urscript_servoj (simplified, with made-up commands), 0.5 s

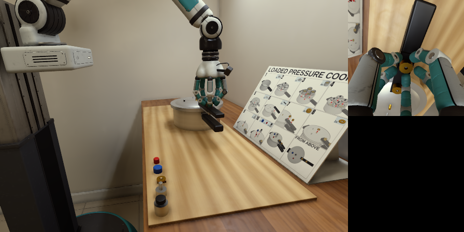R joints 14 48 91 0 41 -155, 628 -139 154, 0 0 -100, -78 62 0, 31, tips 0 -24 147, 23 -8 147, 13 19 146, -14 19 147, -23 -8 146. Torso joints 862. Base. Camera 375 -828 328, 16 94 -30, 98 -18 -4
servoj([0.2392, 0.8371, 1.5886, -0.0042, 0.7156, -2.7056])
rq_move(205)
set_thumb([0.000, -0.024, 0.147])
set_index([0.023, -0.008, 0.147])
set_middle([0.013, 0.019, 0.146])
set_ring([-0.014, 0.019, 0.147])
set_little([-0.023, -0.008, 0.146])
set_torso([0.862])
set_base([0.000, 0.000, 0.0000])

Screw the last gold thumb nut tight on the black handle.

servoj([0.2420, 0.8379, 1.5930, 0.0061, 0.7089, -2.9135])
rq_move(224)
set_thumb([0.000, -0.016, 0.147])
set_index([0.015, -0.006, 0.146])
set_middle([0.011, 0.015, 0.146])
set_ring([-0.010, 0.013, 0.147])
set_little([-0.017, -0.005, 0.146])
